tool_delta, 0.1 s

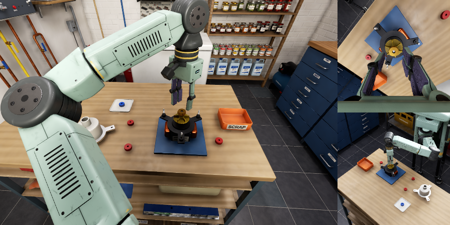R 47 303 413, 0 100 0, -71 0 71, 42. Base. Camera 474, 0 65 76, 100 0 0

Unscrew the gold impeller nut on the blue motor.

R501501507499499504500 B500500500
